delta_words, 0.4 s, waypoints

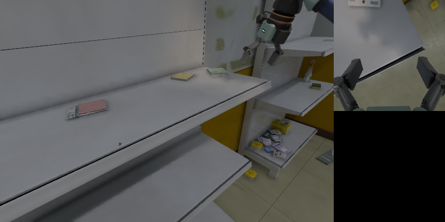R 308 147 599, -17 94 29, 98 13 15, 96. Base. Camera 1357, -3 47 88, 100 6 0

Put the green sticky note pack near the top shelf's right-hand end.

R left 87 down 3 away 138 tipaway 8 cw 6 tipright 2
